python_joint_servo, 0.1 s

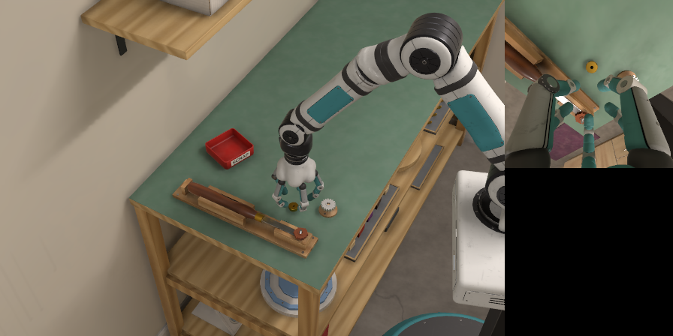R joints 12 33 110 0 36 -167, 548 -107 98, 0 0 -100, -90 43 0, 56, tips 0 -36 147, 34 -11 147, 21 29 146, -21 29 147, -34 -11 146. Torso joints 760. Base. Camera 374 995 1393, 17 -66 -73, -98 -20 -5
arm.servo_j([0.218, 0.577, 1.925, 0.001, 0.636, -2.921])
arm.gripper.move(0.056)
arm.move_thumb(0.000, -0.036, 0.147)
arm.move_index(0.034, -0.011, 0.147)
arm.move_middle(0.021, 0.029, 0.146)
arm.move_ring(-0.021, 0.029, 0.147)
arm.move_little(-0.034, -0.011, 0.146)
torso.move(0.760)
base.move(0.000, 0.000, 0.000)

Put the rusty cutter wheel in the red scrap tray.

arm.servo_j([0.132, 0.528, 2.002, 0.001, 0.609, -2.922])
arm.move_ring(-0.021, 0.029, 0.146)
